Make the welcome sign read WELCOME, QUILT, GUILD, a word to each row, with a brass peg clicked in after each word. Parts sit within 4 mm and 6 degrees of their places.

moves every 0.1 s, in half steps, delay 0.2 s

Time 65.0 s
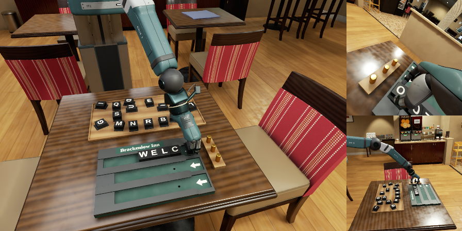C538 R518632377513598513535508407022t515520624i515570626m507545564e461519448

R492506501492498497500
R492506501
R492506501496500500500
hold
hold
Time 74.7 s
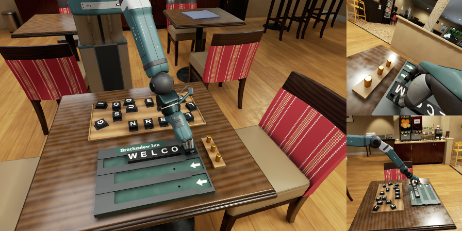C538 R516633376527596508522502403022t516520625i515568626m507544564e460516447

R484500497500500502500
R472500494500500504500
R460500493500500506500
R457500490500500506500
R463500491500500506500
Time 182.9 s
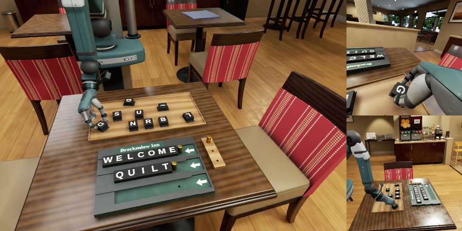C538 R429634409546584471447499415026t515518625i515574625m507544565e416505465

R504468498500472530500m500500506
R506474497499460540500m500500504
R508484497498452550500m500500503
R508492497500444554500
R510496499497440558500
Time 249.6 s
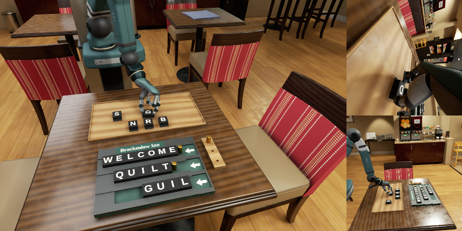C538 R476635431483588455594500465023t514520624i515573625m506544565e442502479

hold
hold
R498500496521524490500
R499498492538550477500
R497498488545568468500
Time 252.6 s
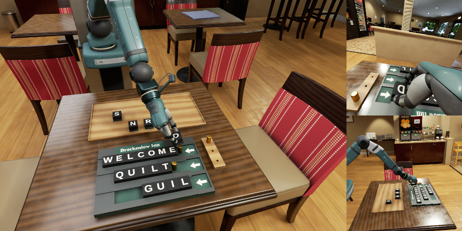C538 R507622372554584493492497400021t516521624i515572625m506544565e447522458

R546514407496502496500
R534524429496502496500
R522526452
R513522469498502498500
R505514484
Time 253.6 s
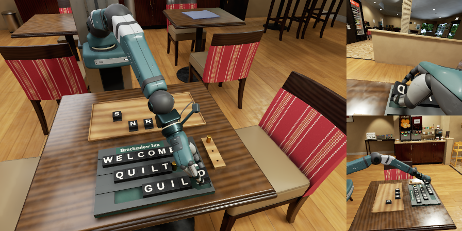C538 R522627345556582490490495401021t515522624i515572625m506544565e453547447

hold
R498498500
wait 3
R502504498498496504500
R502506498495492508500
R502506500495492510500
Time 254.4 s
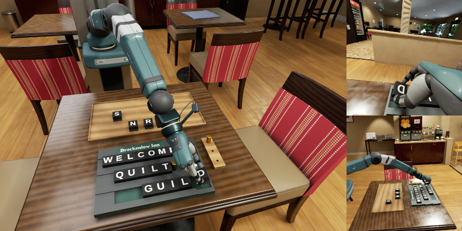C538 R521627345556582490490494401021t515522624i515572625m506544565e453547447

R502506502496494506500
R500510502
R500514500
R500514500
R500512500
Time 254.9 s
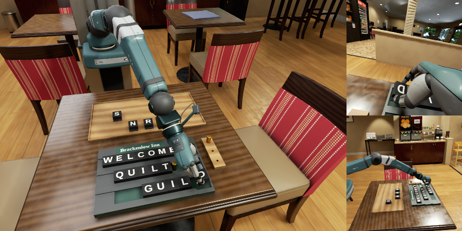C538 R522630345552585490495491401021t515522624i515572625m506544565e454549447

R500508502
R498504502
R498502504502500502500
R500502504506500504500
R502502500510500505500
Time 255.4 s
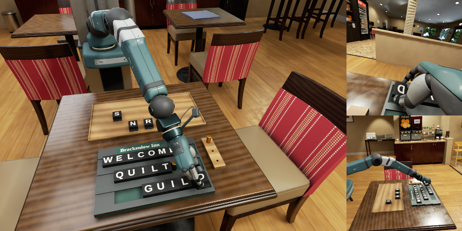C538 R522632345552585490495491401021t515522624i515572625m506544565e454550447

R502504498513500507500
R504506496513500507500
R506508497510500505500
R506508499502500500500
R504506500496500498500
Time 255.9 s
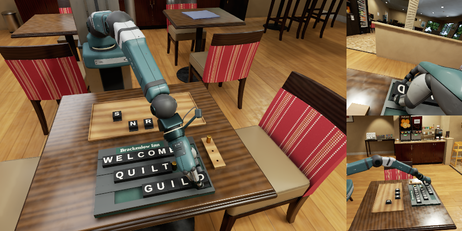C538 R522633345548588498496500400021t515522624i515572625m506544565e455555446

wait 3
Rt500503500i500497500
R500500500t500499500i500499500
Rt500498500i500502500
Rt500497500i500503500
R502498498499492510500t500498500
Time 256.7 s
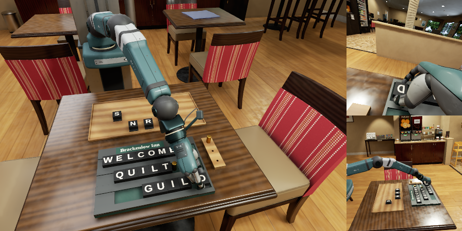C538 R523634345548587497496499400023t515520624i515573625m506544565e455555446

R504492498500482520500i500501500
R504490496500478524500t500499500m500499504
R504492496500478524500t501506500i500495500m500500509
R502496498501486516500t501505500
R500500500500494506500t501505500i500495500
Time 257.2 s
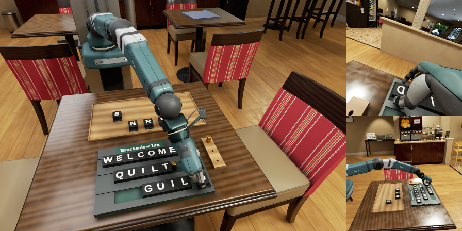C538 R523632345535594503510499401024t515520624i515574625m506543569e456561445

Rt500501500i500499500m500500502
R500500500t500505499i500495499m500500499
Rt500506499i501493499m500500497
Rt500507499i501492499
Rt500507499m500500497
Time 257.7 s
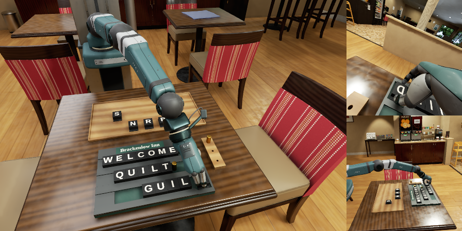C538 R523632345532595504513499401020t515522624i515571625m506544572e456562445

Rm500500497
Rm500500497
Rm500500497
hold
R494500500m500500497
R488500497500500502500
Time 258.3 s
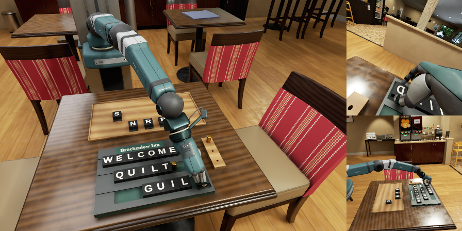C538 R523632345532595504513499401020t515522625i516571626m506544567e456562445

R486500495
R482502495500500502500
R466502493500500504500
R449502490500500506500
R441502487499500508500
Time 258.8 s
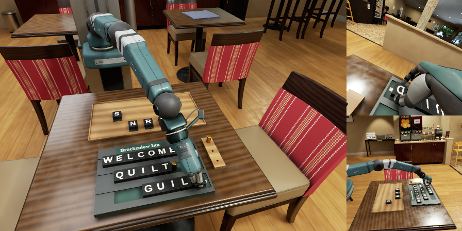C538 R517632343530595503513499401020t515522625i516571626m506544565e454559444

R443502487499500508500
R449502488500500506500
R455502490500500506500
R459502491
R465502491500500504500
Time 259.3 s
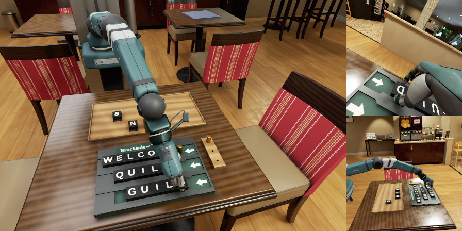C538 R504632341524597502513499401020t515522625i516571626m506544565e449554443

R472502494
R480502494502500502500
R488502497
R494502498500500500500
hold
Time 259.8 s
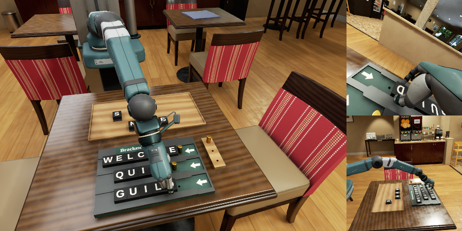C538 R499632339522597503513500401020t516522625i516571626m506544565e446552442

hold
R500502500t499506499i500495499m500501500
Rt500502500i500498500m500501500
R500500500t500499500i500501500m500499500
R500498498t500497500i500503500m500499500
R500488500t500495500i500504500
R504476502500498500500
R513462517500496500500t500498500i500503500m500500503
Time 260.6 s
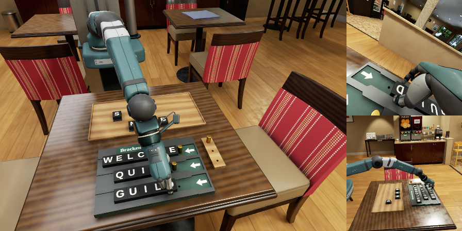C538 R498632339522597503513500401025t516519625i516574626m506543565e446551442

R525460534500494500500t499507500i499494500m500500510
R543466558498488500500t499507499i499494499m500500508
R562480581498484502500t499505500m500500506
R576492601498480502500t500504499i500496499m500501501
R583498609496478502500t500506499i501493499m500500498
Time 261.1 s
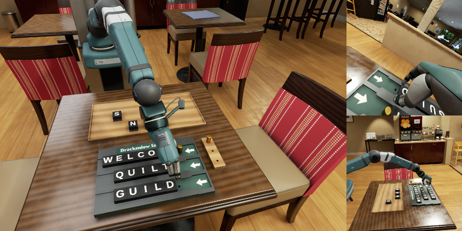C538 R507624351521598503520498402018t515523624i515570625m506543573e449538448

R587500614496476500500t500501500i500499500m500501500
R585500613498476502500t500504499i500496499m500500499
R576500601498478502500t500498501i500503501m500500502
R565500584498482500500i500503501
R547500560498488500500
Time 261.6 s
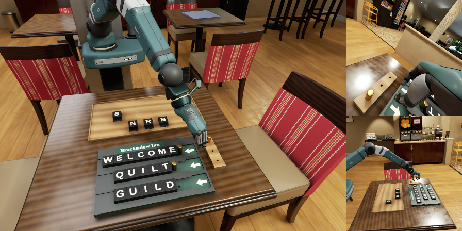C538 R529624380520598504541495409014t515526624i516567625m506543573e457527460

R531500539500492500500
R514500519
R505500506
hold
hold
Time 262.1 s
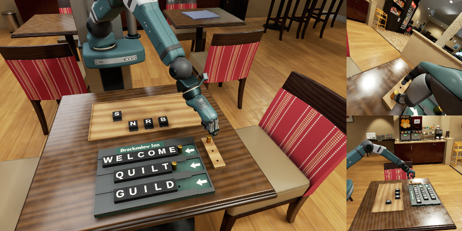C538 R534624387520598504546495411017t515525625i516569626m506543574e460525464

R500512500
R500522500
R500528500
R500528500t500502500i500499500
R500522500t500507499i500495499m500500499
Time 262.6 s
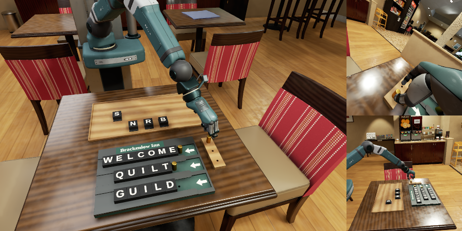C538 R534628387520598504546495411017t515525625i516569626m506543574e460527463

R500516500t500502500i500499500m500501500
R500508500i500499500m500500501
Rm500500501
R500500500
Rt500505500i500495500
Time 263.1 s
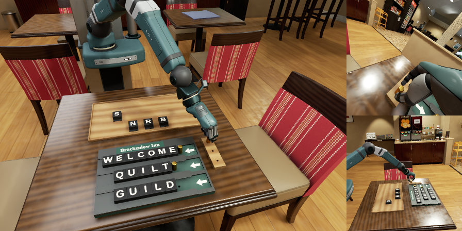C538 R535631387520598504546495411013t515527625i516567625m506543575e461529462

Rt500506500
Rt500506500i500495500
Rt500505500i500495500
Rt500505500i500495500
Rt500503499i500497499
Rt500507497i501493497m500500498
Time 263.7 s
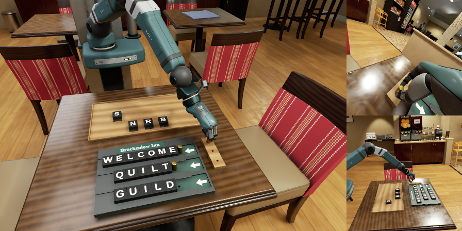C538 R535631387520598504546495411004t515533625i515561626m506543575e461529462

Rt501512496i502489496m500500497
Rt501514495i502488496m500500497
Rm500500497
Ri502488496m500500497
Rm500500497
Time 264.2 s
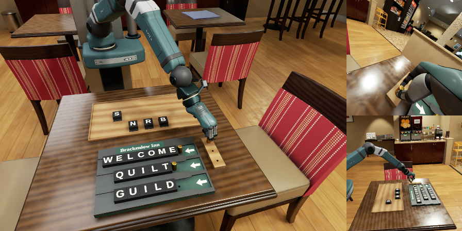C538 R535631387520598504546495411002t515535624i516560625m507544571e461529462

Rm500500497
R500496500
R500494500t502512496m500500497
R500488500
R500484500m500500497
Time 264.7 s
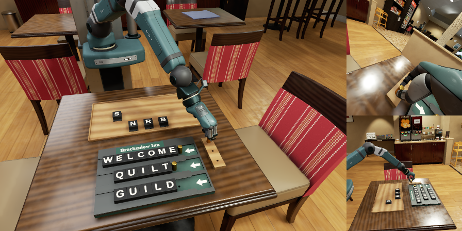C538 R535630387520598504546495411002t515535624i516560625m507544567e461529462

R495480494
R489480485500502500500
R477480464500506500500m500501498
R463478441498510498500
R449480417498514498500
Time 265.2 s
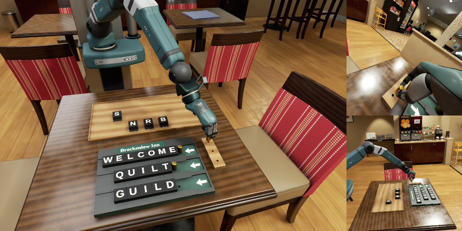C538 R532626384520598504544495410002t515535624i516560625m507544564e459527462

R436488398498518498500
R431496388498518498500
R427500386498518498500
R431504394498516500500
R437512407498514500500
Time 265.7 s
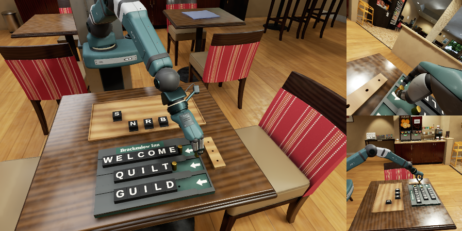C538 R517623359521598499530493405003t515535624i516560625m507545563e453535452

R452518426498512498500
R468518449498508498500
R480510472
R491504489
R496500498498500500500
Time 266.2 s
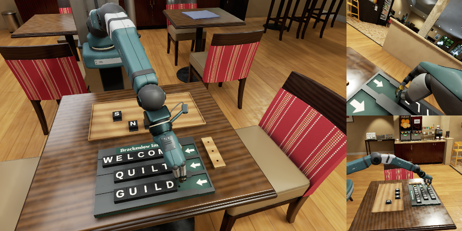C538 R506627342522598497521492403003t515535624i516560625m507545563e449547445

hold
hold
R498506500
R496512500500502498500
R496512500
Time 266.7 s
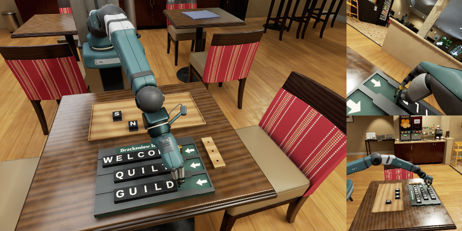C538 R506627341522598496521491403003t515535624i516560625m507545563e449547445

R498510500
hold
R500506500
hold
hold
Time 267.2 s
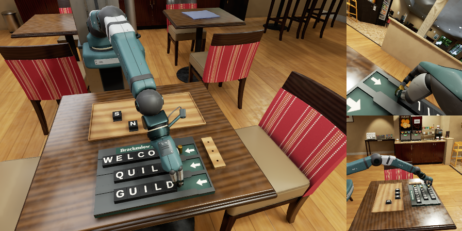C538 R506630341522597496520491403003t515535624i516560625m507545563e449548444

R498502500
hold
hold
R500500500
Rt503513496i502486496
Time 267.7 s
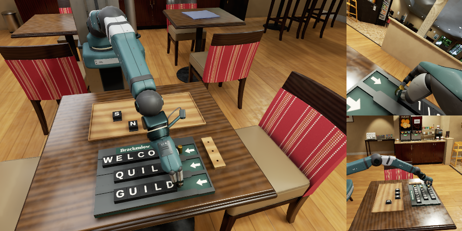C538 R506630341522597496520491403003t515535624i516560625m507545563e449548444

R500502500t503514495i502485495
R500506500t503515495
hold
R500506500
hold
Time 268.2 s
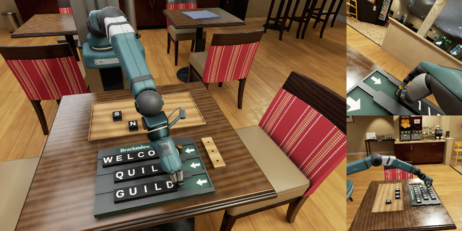C538 R506630341522597496520491403002t516535624i516560625m507545563e449549444

hold
R500506500t502517494i503483493
R500508500t502522491i504478490
R500514500t502523491i504477490
R500518500
R500524500
R500528500t504522491i498477489
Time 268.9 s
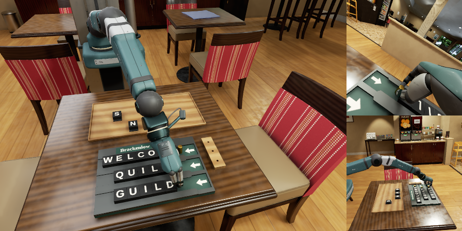C538 R506631341523597495520491403001t515536624i522559625m507545563e449549444

R500530500i496477489
R500530500t509520492
R500530500t505521492i501476490
hold
hold
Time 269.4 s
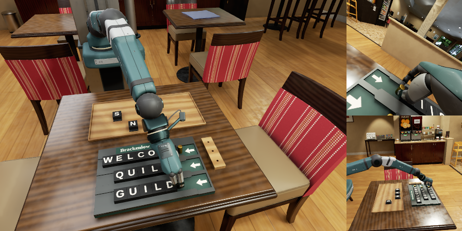C538 R506632341523597495520490403001t514536623i519560625m507545563e449550444

R500516500t504520493i500479492
R500510500t504518494i500481493
R498504500t505517494i502482493
R496498500t505517494i503483493
R498498498t505516495i503484494
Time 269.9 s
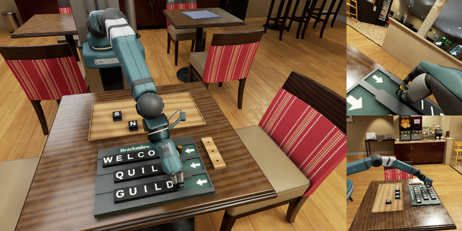C538 R506632342523597495521491403002t512536623i516560625m507545563e449550444

R498498498t504516495i502484494
Rt504516495i502485494
hold
R498498500
hold
hold
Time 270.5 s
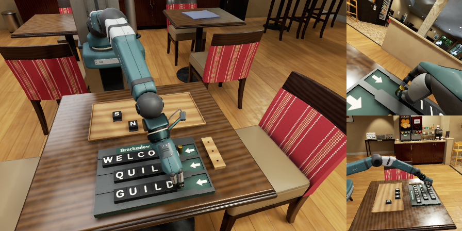C538 R506632342522597496521491403003t512535624i517560625m507545563e449550444

Rt502511496i501489496
R498500500t501504499i500496499
Rt500499500i500501500
R498496500t500499500
R498482500t500497500i500503500
R498462504t500494500i500504500m500500501
R491436517t502481500i500518500m500499505
R481418535t502478500i499520500m500498507
R469404560i499516500m500498508
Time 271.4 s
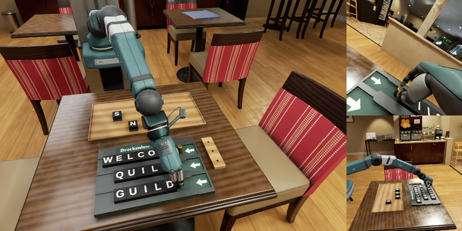C538 R505625343522597496520491403015t513526624i517568626m507544564e448543446

R457404583t501491500m499500506
R447420602m499501504
R441440611
R440468615502500502500m500500502
R440488613
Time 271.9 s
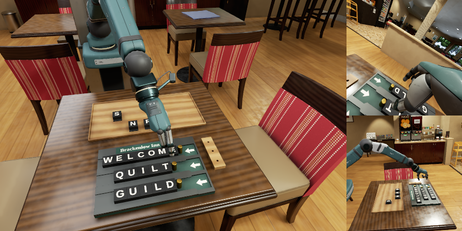C538 R493603364523597495520490403040t515509624i516584626m506544573e439512463

R447500602
R457502585
R471502560502502500500
R483502537
R493502517
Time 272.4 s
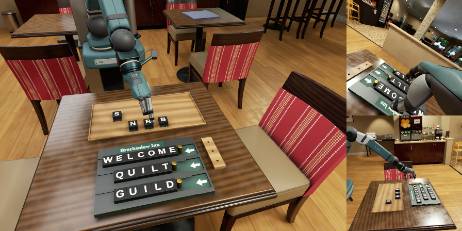C538 R481602387522597495520490403040t515509624i516584626m506543574e431498479

R498502506
hold
hold
R500500500
hold
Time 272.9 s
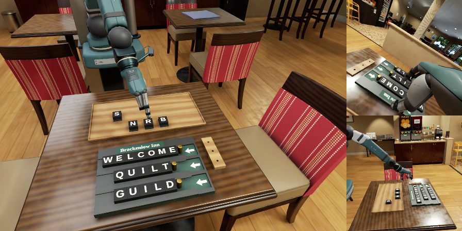C538 R480602390522597495519491402040t515509624i516584626m506543574e430497481

hold
hold
hold
hold
hold
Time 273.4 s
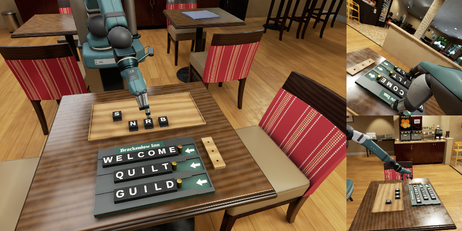C538 R480602390522597495519491402040t515509624i516584626m506543574e430497481

hold
hold
hold
hold
hold
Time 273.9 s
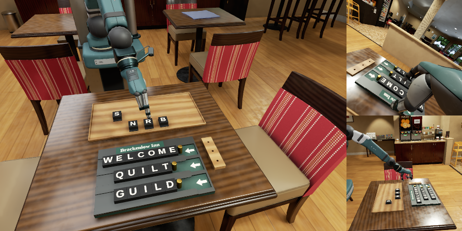C538 R480602390522597495519491402040t515509624i516584626m506543574e430497481

done
